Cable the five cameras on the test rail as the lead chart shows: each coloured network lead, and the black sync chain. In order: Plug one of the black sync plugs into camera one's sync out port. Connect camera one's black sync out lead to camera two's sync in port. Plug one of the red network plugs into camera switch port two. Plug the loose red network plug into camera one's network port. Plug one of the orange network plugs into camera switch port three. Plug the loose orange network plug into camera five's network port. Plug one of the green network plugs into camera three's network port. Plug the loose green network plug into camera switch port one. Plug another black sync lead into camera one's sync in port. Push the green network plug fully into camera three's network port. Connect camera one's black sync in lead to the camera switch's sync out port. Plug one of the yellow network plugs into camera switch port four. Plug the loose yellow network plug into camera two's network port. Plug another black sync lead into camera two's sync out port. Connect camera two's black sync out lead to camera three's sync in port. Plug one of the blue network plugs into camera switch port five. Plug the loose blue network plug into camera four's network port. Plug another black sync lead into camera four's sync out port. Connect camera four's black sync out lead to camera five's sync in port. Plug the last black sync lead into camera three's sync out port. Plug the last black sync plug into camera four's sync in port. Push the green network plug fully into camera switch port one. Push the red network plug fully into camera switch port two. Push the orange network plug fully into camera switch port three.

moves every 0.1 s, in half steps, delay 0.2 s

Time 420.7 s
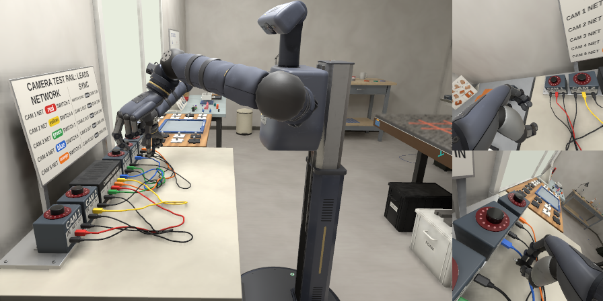C519 R419617594493600500501500600006t516538623i524559625m507559624r490543556l478542550e471532621 L444560450495600506582500558034t515478624i523429625m506429625r490460566l479461559e526523407

R497504499503504501500
R483516498507516501500
R470528496510524501500
R464526497508518502500
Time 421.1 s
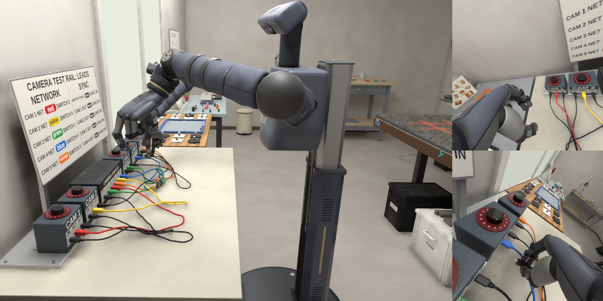C519 R419617594493600500502500600007t516537623i523559625m507559624r490543556l478542550e470533620 L444560450495600506582501558034t515478624i523429625m506429625r490460566l479461559e526523407

R466518500t500517493i499491497m499491496
R471508502t501520492i498490496m499490495
R479504502t501517493i498491497m499491496
R484502500t500514494i498493497m500493496e498520492
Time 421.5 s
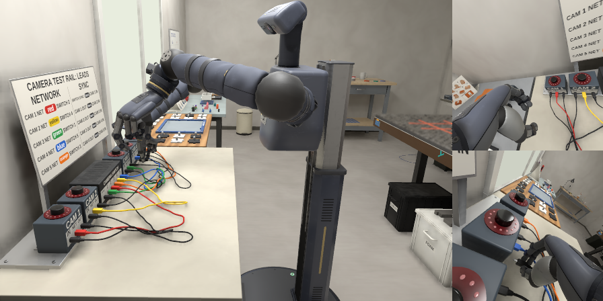C519 R412622594493600507514494599007t516537623i523559625m506559624r490543556l478542550e468540610 L444560449495600506582500558034t515478624i523429625m506429625r490460566l478461559e526523407

R486500499e501516497
R489500501e501508497
R491498500t500515494i499492497m500492497e500506496
Rt501519493i499490497m499490496e501502497
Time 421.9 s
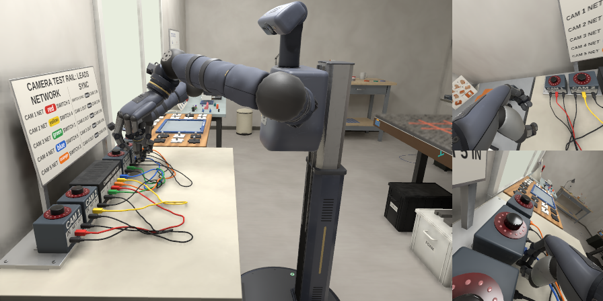C519 R408623594493600507514495599007t516538623i523559625m506559624r490543556l478542550e468543608 L444560450495600506582500558034t515478624i523429625m506429625r490460566l479461559e526523407

Rt502523490i499488496m499488495
Rt503526488i498487495m499486493
Rt503527487i498486494
Rt503528486m500485492
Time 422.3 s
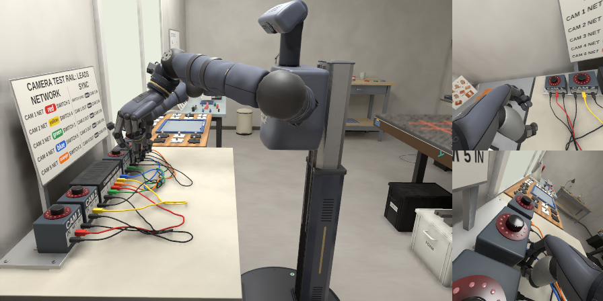C519 R407622594492600506514495599006t515538623i523559625m505559624r490543556l478542550e468544607 L444559450495600506582501558034t515478624i523429625m506429625r490460566l478461559e526522407

R493500499t504529485i498485493
R487498498i497484493m500484492
R485498497t504529485
R482500496
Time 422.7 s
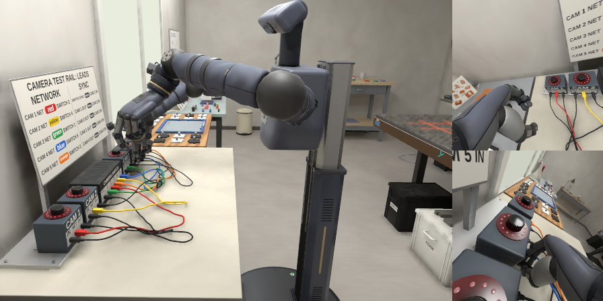C519 R407622594493600507514494599006t515538623i523559625m506559624r490543556l478542550e467544607 L444560450495600506582501558034t515478624i523429625m506429625r490460566l479461559e526522407

R479500495
R478500496
R480500497
R479500495t505530484i499484493m499484492
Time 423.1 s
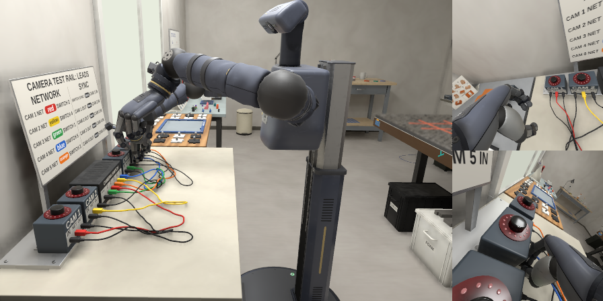C519 R406622594493600507514494599006t515539622i522559625m506559624r490543556l478542550e467545604 L444559450495600506582501558034t515478624i523429625m506429625r490460566l479461559e526522407

R478500496
R475500495 L495504498
hold
hold
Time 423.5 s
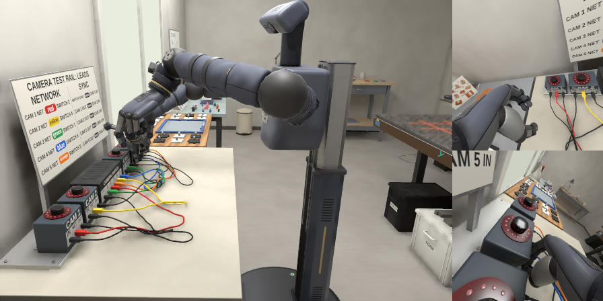C519 R405622594494600507515494599005t514539622i524559625m505560624r490543556l478542550e467546603 L445559450495600506582501558034t515478624i523429625m506429625r490460566l478461559e526522407

R480500497t506528486i497485494m500484492
R488500499t503514495i498493498m500492497
R499498503t500499500i500501500m501500500 L491504500
R502494504t500498500i500501500m501502500
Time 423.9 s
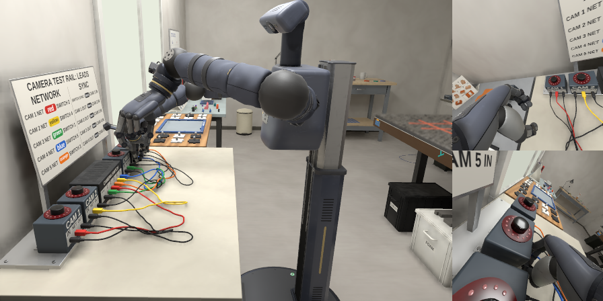C519 R405622594494600507515494599006t514540622i524560625m505561624r490543556l478542550e467546602 L445559450495600506582501558034t515478624i523429625m506429625r490460566l478461559e526522407

R501486502t500497500i501502500m500503500
R503474501t500497500i500503500m500503500
R509466500t500489501i500509500m500509500r500498502l500499502
R522454502t501488501m501508500r500499504l500499503 L501500502
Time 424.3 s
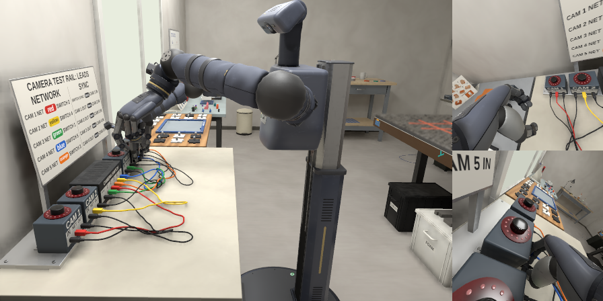C519 R405621594492599507514494599011t514537622i524562625m505563625r490543556l478542550e467544606 L444560450496600506581500558034t515478624i523429625m506429625r490460566l479461559e526522407

R536446503t501489501m501505500r500498507l501498506
R551438514499490498500t501494501l501499503
R561434524499480498500r500500504l500500502 L502498499
R557432535497468499500r500500502l500500502
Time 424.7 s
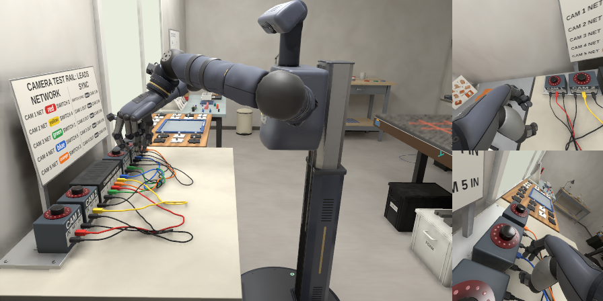C519 R409612594492599507514495599030t514526623i524570625m506571625r490542560l478540554e468536612 L444560450496600506582500558034t515478624i523429625m506429625r490460566l478461559e526522407

R548434542497460499500r500500502
R539438547498456496500
R535442547498452496500r500500502l500500502
R533444544499452498500r500499501
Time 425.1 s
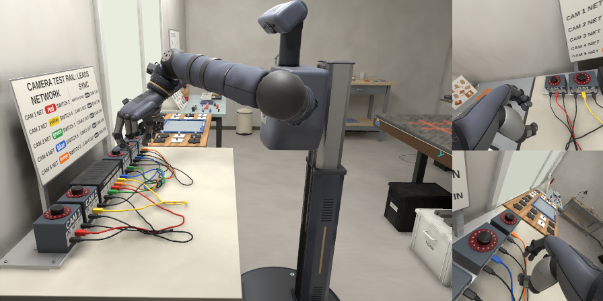C519 R421597601491600503492496600033t515523624i524571625m506571625r490541564l478540557e476523631 L444560450495600506582500558034t515478624i523429625m506429625r490460566l478461559e526522407

R533442544499452498500r500499501
R534442543499452498500
R534444543499452498500l501499501
R534442545498452496500
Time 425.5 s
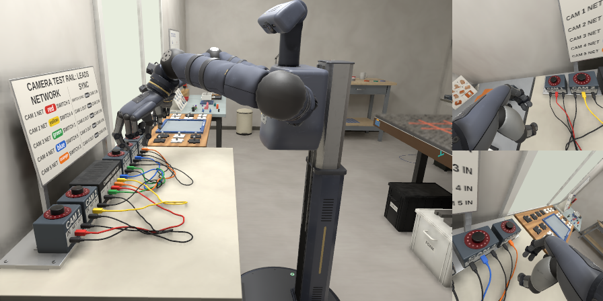C519 R428585610492600499457497590033t515523624i524571625m506571625r490540566l478540559e490515649 L444560450495600506582500558034t515478624i523429625m506429625r490460566l478461559e526522407

R535440547498454496500
R535440547499460498500
R534440545499466498500
R532442542499480498500
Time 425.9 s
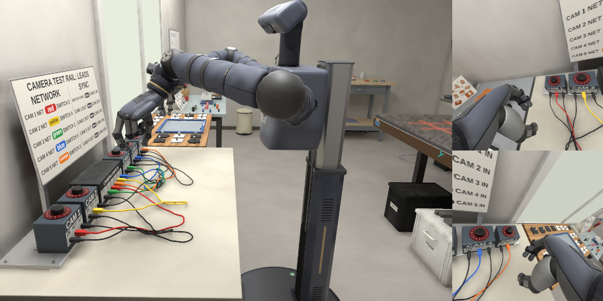C519 R436572620494600496428499570033t515523624i524571625m506571625r490540566l479539560e510516665 L444560450495600506582500558034t515478624i523429625m506429625r490460566l478461559e526522407

R529452537
R517472523
R504490507
hold
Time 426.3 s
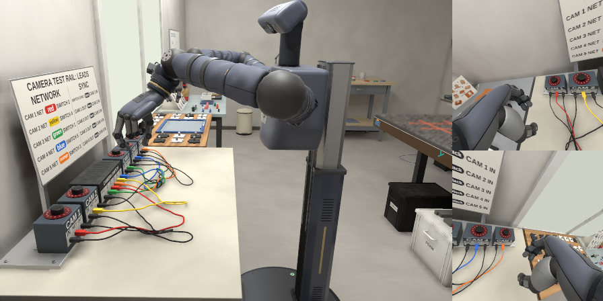C519 R443560629496600494418500557033t515523624i524571625m506571625r490540566l479539560e524520673 L444560450495600506582500558034t515478624i523429625m506429625r490460566l478461559e526522407

R499500498
B500500499
B500500489
B500500471
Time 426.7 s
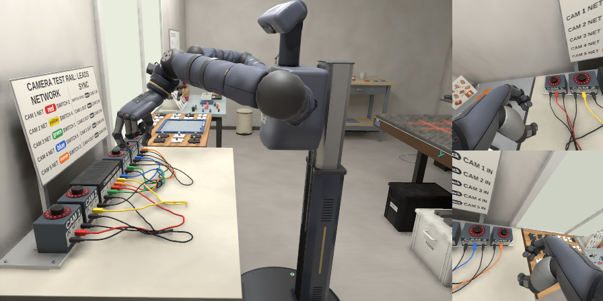C519 R443559630496600494418500557033t515523624i524571625m506571625r490540566l479539560e525521673 L444560450495600506582500558034t515478624i523429625m506429625r490460566l478461559e526522407

R502500504 L499500503 B500500454
L498498505 B500500447
L498498505 B500500452
B500500467
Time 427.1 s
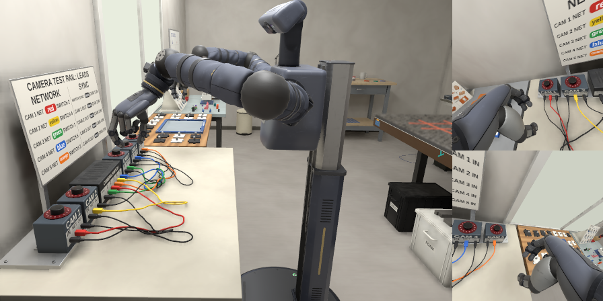C519 R450559639496600495423500563033t515523624i524571625m506571625r490540566l479539560e535521676 L437560459496600506586500552034t515478624i523429625m506429625r490460566l478461559e516522410

B500500486
R496498493 L502502492
hold
hold
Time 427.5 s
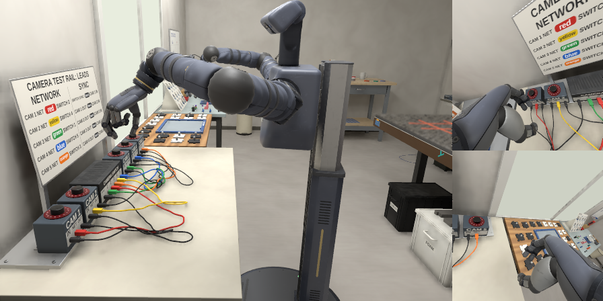C519 R462559651495600495430500571033t515523624i524571625m506571625r490540566l479539560e550521679 L430559474497600506591501542034t515478624i523429625m506429625r490460566l479461559e503522417

hold
hold
hold
L499500498
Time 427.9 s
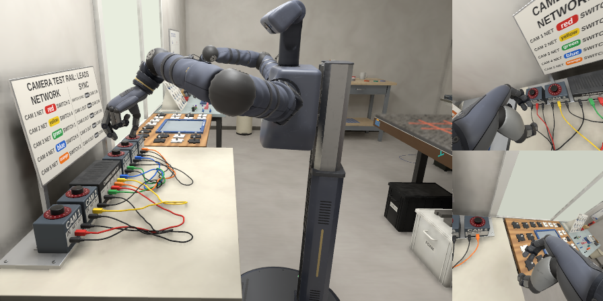C519 R461559650495600495429500571033t515523624i524571625m506571625r490540566l479539560e549520679 L430560473496600506590500543034t515478624i523429625m506429625r490460566l479461559e503522416

hold
hold
L494520522500496500500t500496500i500504500m500505500
L486540542500490500500
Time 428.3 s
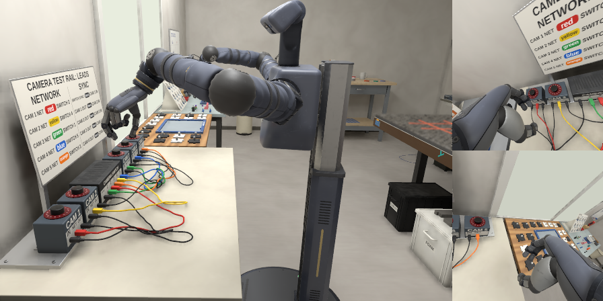C519 R461559650495600495429500571033t515523624i524571625m506571625r490540566l479539560e549520679 L430560473496600506590500543034t515478624i523429625m506429625r490460566l479461559e503522416

L479556554500476500500t500496500
L476560561500462500500t500497499i500501500m500502499
L477560562500454500500t501489497i500504499m500505498r500500498l500500498
L480558561500450500500t500498500i501500500m500502500r500499500l500501500
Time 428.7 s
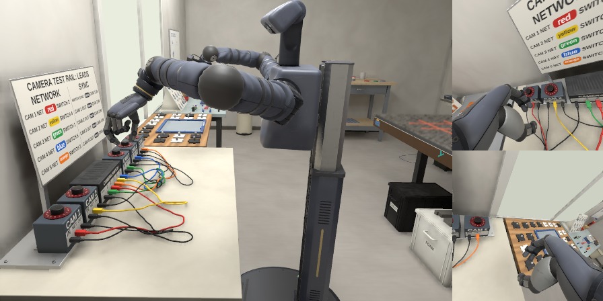C519 R461559650495600495429500571033t515523624i524571625m506571625r490540566l479539560e549520679 L427567480496600506586500551026t515474624i523433625m506434625r490460566l479461559e495520421

L481556558500448500500t501493499i500504500m500504499r500500498l501500499e421494593
L480554556500448500500t499505502i500499501m500497501r500500501l501500501e429500595
L479554554500448500500
L479556554500448500500m500497501l500500501
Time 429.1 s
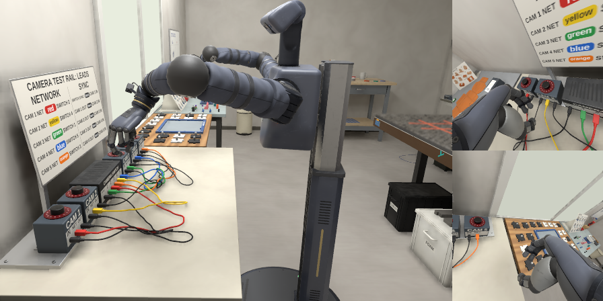C519 R461559650495600495430500571033t515523624i524571625m506571625r490540566l479539560e549520679 L422580493494600504563500578018t515468623i524435625m506437625r490460565l478461559e477517440

L480556556500448500500
L480558556500450500500
L483562548500456500500
L487564539502466499500
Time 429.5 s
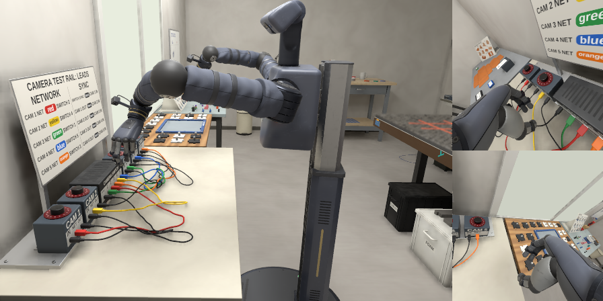C519 R461559650495600495429500571033t515523624i524571625m506571625r490540566l479539560e549520679 L418592505493600501528501596023t515472624i523434625m506434625r490460566l479461559e464522461

L493562520501478502500
L498556505501490502500
L501542497
L502528499
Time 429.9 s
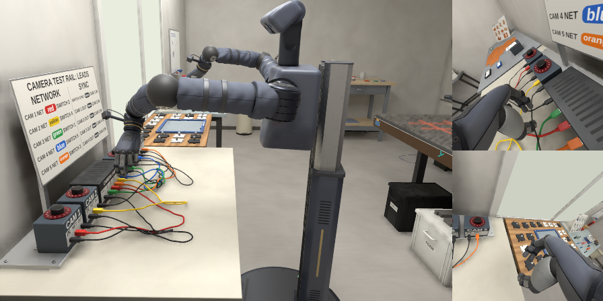C519 R461559650495600495429500571033t515523624i524571625m506571625r490540566l479539560e549520679 L415605513493600500502500600023t515472624i523434625m506434625r490460566l479461559e459532475

L500514500
hold
L500500500
hold
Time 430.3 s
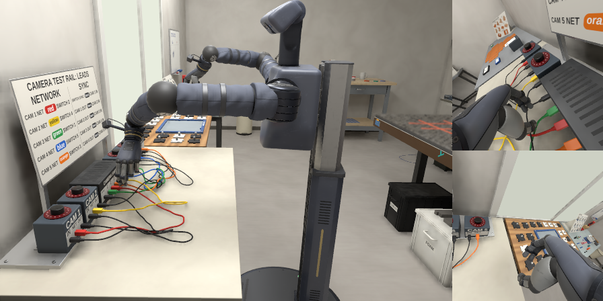C519 R461559650495600495429500571033t515523624i524571625m506571625r490540566l479539560e549520679 L415612513493600500501500600023t515472624i523434625m506434625r490460566l479461559e459536476

hold
hold
L473510501t500499500i500501500m500501500
L449520502
L451528502
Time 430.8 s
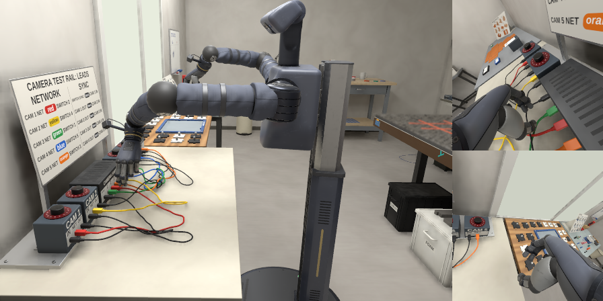C519 R461559650495600495429500571033t515523624i524571625m506571625r490540566l479539560e549520679 L414612513493600500501500600023t515472624i523434625m506434625r490460566l479461559e459536476

L469530501
L484530500
L493526499
L497520499
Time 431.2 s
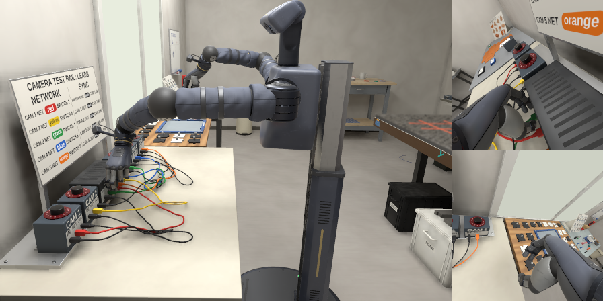C519 R460559650495600495429500571033t515523624i524571625m506571625r490540566l479539560e549520679 L405618513493600500501500600021t515471624i523435625m506435625r490460566l479461559e458541482

L500512500
hold
hold
L500502500t500501500
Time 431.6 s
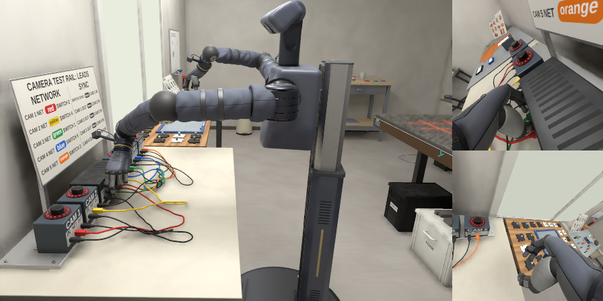C519 R461559650495600495429500571033t515523624i524571625m506571625r490540566l479539560e549520679 L405622513493600500501500600020t515470624i523435625m506436625r490460566l479461559e458543484

hold
Lt500497500i500504500m500503500
Lt500496500i500505500m500504500
Lt500496500i500505500m500504500
Lt500495500i500505500m500505500
Lt500501500i500505500m500504500
Li500501500m500502500
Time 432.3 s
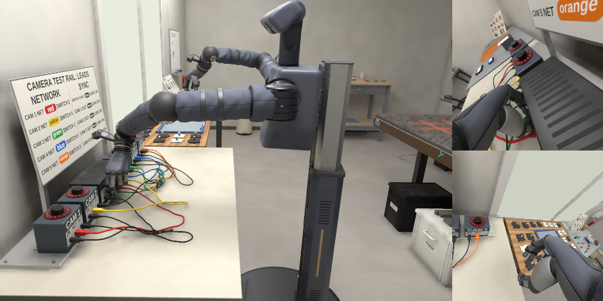C519 R461559650495600495429500571033t515523624i524571625m506571625r490540566l479539560e549520679 L405622513493600500501500600014t515468624i524440625m506439625r490460566l479461559e458544484

Lt501485495i499507497m500505497r500500499l500500499
Lt503469488i497513495m499511494r500500497l500500497
Lt505460480i497518492m499516491
Lt505463481r500500497l501499497
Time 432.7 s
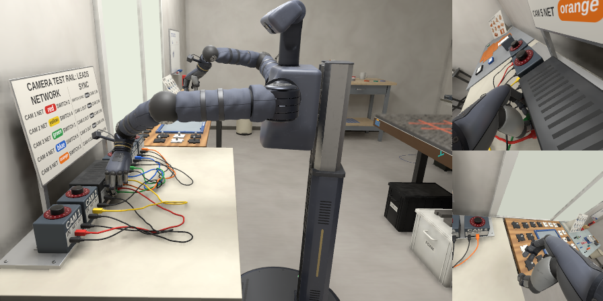C519 R461559650495600495429500571033t515523624i524571625m506571625r490540566l479539560e549520679 L405622513493600500501500600010t515467624i524442625m506442625r490460565l479461559e458544484

Lt505463481i496520491m499517491r500500497l501499498
Ll501499498
Lr500500497l500500498
hold
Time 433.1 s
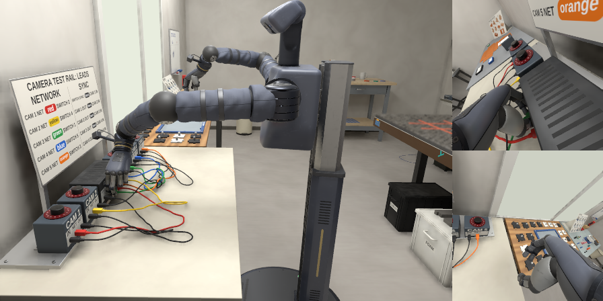C519 R461559650495600495429500571033t515523624i524571625m506571625r490540566l479539560e549520679 L405622513493600500501500600008t515465624i524442625m507442625r490460562l479460556e458544484

L501500497r500499497l500500498
L496500500500498500500
L492500502500496500500
L488500502500496500500r499499498l500499498
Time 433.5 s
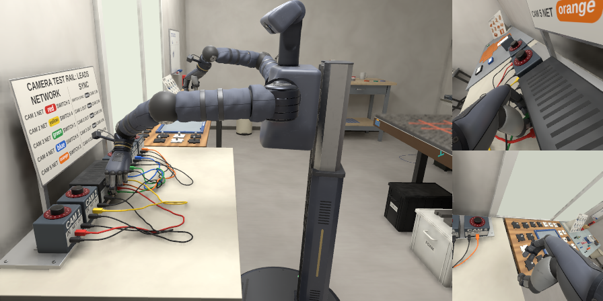C519 R461559650495600495429500571033t515523624i524571625m506571625r490540566l479539560e549520679 L405622513493600500501500600008t514465624i518442625m505442625r490460559l479460553e458544484

L484502504
L480502504500498500500
L480502504i503521491r500498499
L481502503
